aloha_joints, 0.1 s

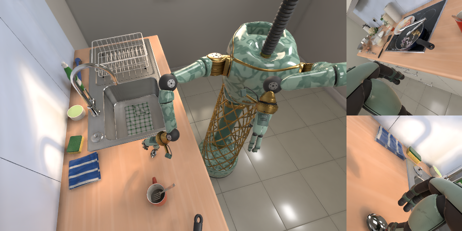R joints 103 50 29 88 63 69 -39, 384 -430 961, 0 -11 -99, 2 -99 11, 30, tips 12 18 104, 18 61 105, 3 60 105. L joints 137 8 72 115 92 71 -75, 351 -20 1183, 0 0 -100, -100 0 0, 81, tips 13 10 103, 18 -89 104, 3 -89 105. Torso joints 831. Camera 691 -212 1771, -54 -16 -83, -22 98 -4
[2.390, 0.137, 1.265, 2.005, 1.609, 1.245, -1.305, 1.00, 0.013, 0.010, 0.103, 0.018, -0.089, 0.104, 0.003, -0.089, 0.105, 1.794, 0.870, 0.513, 1.533, 1.099, 1.201, -0.677, 0.37, 0.012, 0.018, 0.104, 0.018, 0.061, 0.105, 0.003, 0.060, 0.105, 0.831]

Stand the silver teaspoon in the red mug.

[2.389, 0.138, 1.264, 2.004, 1.609, 1.244, -1.307, 1.00, 0.013, 0.010, 0.103, 0.018, -0.089, 0.104, 0.003, -0.089, 0.105, 1.756, 0.857, 0.513, 1.498, 1.092, 1.178, -0.668, 0.26, 0.013, 0.023, 0.104, 0.018, 0.056, 0.105, 0.003, 0.055, 0.105, 0.831]
